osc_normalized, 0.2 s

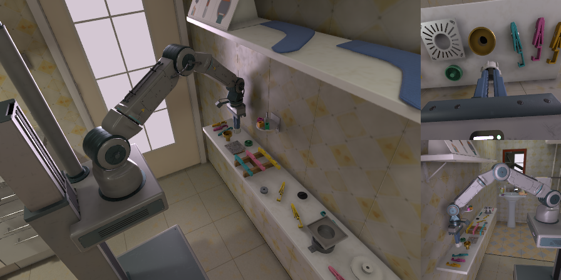R 663 169 65, -1 0 -100, 11 99 0, 9. Base. Camera 73 -727 768, 35 73 -59, 86 -50 -10

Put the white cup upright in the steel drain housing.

[-0.107, -0.054, 0.176, 0.000, 0.000, 0.000, 0.87, 0.000, 0.000, 0.000]
